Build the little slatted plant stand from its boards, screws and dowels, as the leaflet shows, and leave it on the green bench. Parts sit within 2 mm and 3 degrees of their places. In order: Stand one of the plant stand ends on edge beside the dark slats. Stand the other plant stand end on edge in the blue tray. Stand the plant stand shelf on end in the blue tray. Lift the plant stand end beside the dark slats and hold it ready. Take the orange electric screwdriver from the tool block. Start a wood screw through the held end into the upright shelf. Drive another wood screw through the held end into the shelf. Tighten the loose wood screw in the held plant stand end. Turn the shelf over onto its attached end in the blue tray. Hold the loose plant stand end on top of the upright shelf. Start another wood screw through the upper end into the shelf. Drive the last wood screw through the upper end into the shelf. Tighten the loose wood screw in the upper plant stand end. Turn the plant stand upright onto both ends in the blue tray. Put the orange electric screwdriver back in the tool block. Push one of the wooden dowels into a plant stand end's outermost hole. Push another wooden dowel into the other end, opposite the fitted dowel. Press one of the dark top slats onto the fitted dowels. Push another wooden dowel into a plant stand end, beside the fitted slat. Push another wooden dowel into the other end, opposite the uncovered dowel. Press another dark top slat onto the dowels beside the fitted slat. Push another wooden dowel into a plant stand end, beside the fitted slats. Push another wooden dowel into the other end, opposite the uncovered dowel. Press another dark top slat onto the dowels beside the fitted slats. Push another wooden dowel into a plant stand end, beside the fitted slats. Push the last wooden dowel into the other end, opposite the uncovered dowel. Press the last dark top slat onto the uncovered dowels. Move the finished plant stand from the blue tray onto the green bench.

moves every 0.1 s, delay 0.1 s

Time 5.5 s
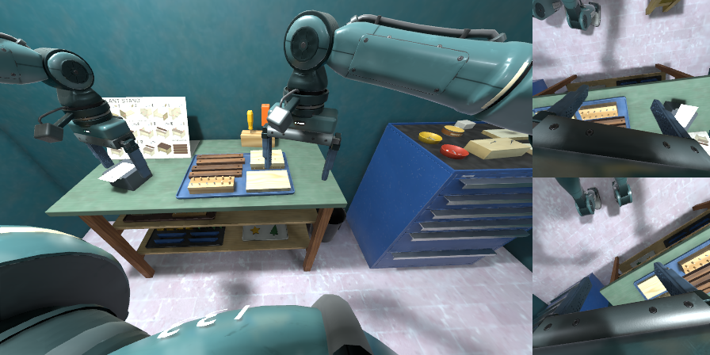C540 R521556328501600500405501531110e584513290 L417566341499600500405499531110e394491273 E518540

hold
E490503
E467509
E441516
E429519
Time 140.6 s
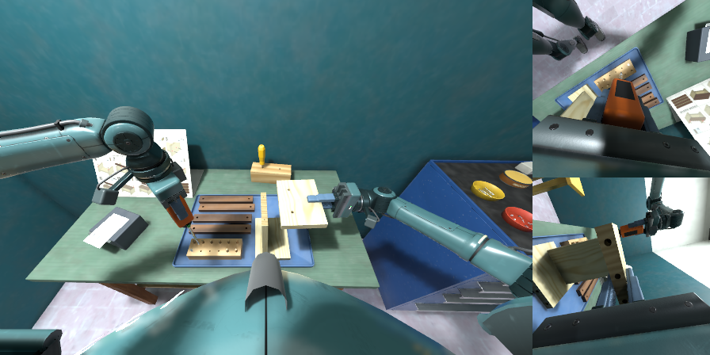C545 R535602332400501495499400500017e621578271 L452584317500600500428500569042e386531283 E500545

L511441505e513475512
L514443506e516475514
L524450511e524474520
L535460516
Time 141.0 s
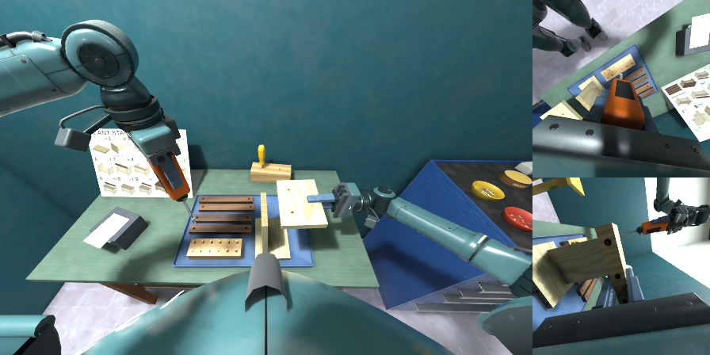C545 R535602332400501495499400500017e621578271 L457559320500600500428500569042e394520290 E500545

L545475521
L551489523
L554496525
L554499525
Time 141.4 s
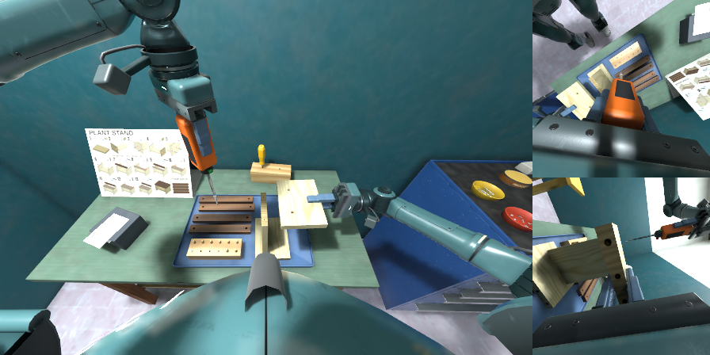C545 R535602332400501495499400500017e621578271 L474550328499600499428500569042e409514301 E500545

L550500523e549493518
L543500520e544494512
L532499515e534497508
L522499511e522499504
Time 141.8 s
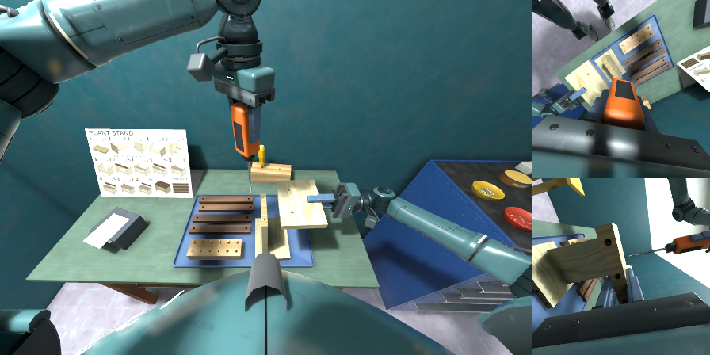C545 R535602332400501495499400500017e621578271 L496549338499600499428500569042e430512309 E500545

L510500506
L502500502
hold
hold
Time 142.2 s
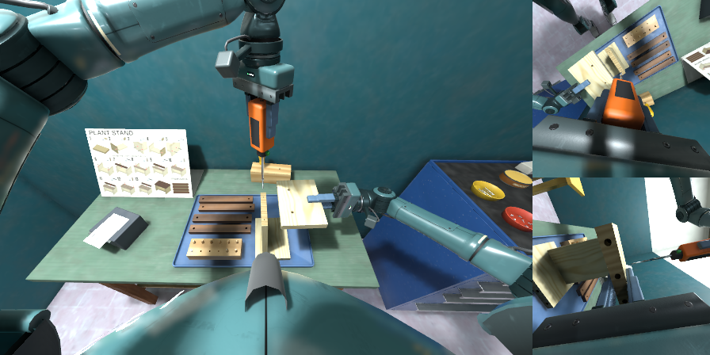C545 R535602332400501495499400500017e621578271 L502549341500600500427500569042e437511310 E500545

R489500499e495507500
R477500498e489514500
R468500497e484519500
R465499497e481520501
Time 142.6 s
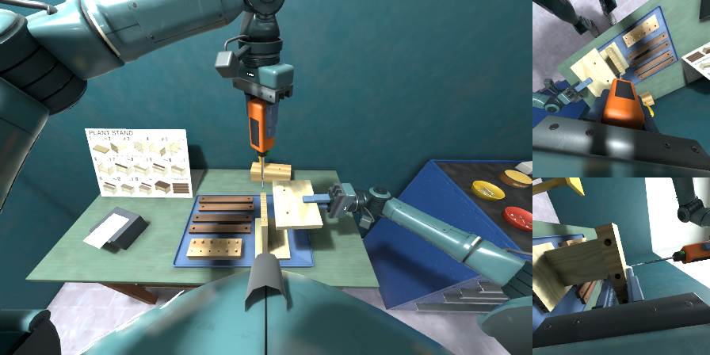C545 R528602332400501495499400500017e617583271 L502549341500600500428500569042e436511310 E500545

R470500498e483518501
R478500498e488512501
R489500499
hold
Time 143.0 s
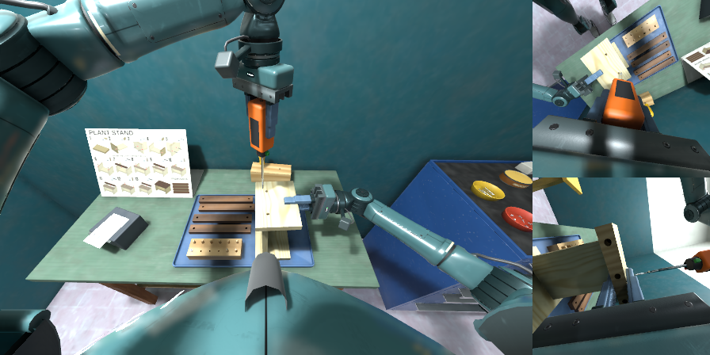C545 R517602331400501495499400500017e612589271 L502549341500600500427500569042e436511310 E500545

hold
hold
R499501500
R498503500
R498504500500499500500
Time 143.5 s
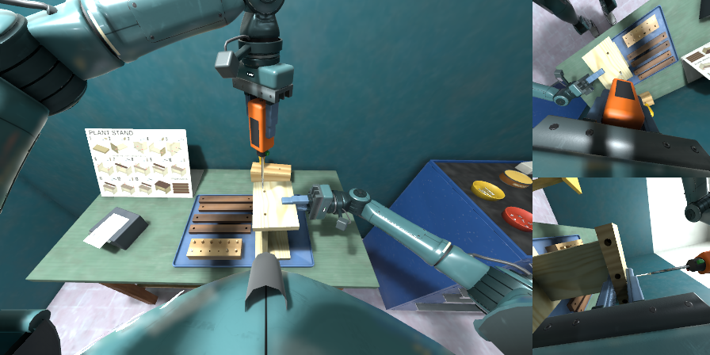C545 R516603331400501495499400500017e611589272 L502549341500600500428500569042e436511311 E500545

R499504500
R500504500
R500504500
R500504500
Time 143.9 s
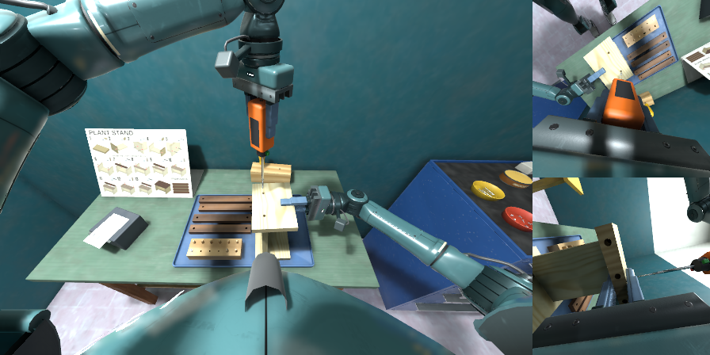C545 R516605331400501494499400500017e610590272 L502549341500600500428500569042e436511310 E500545

R500505500
R500499500
hold
hold
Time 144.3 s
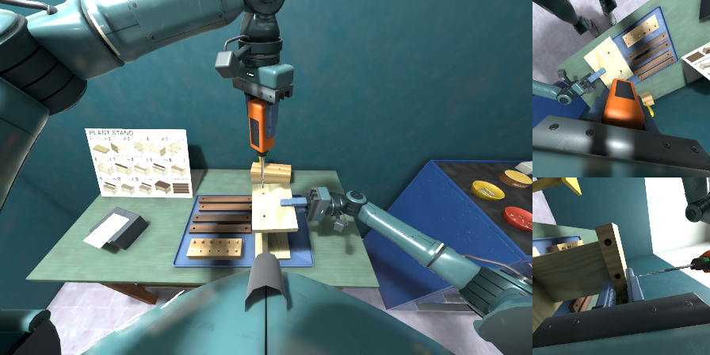C545 R516605331400500494500400500017e610590272 L502549341500600500428500569042e436511311 E500545

hold
hold
hold
R500503500501500498500 L501506500
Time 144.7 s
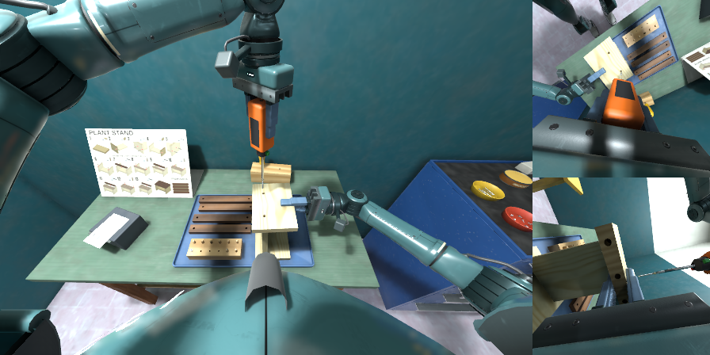C545 R516605331400501494499400500017e610590272 L502549341500600500428500569042e436511311 E500545

R501505500501500496500 L501513501
L500515501
L500512501
L500511500
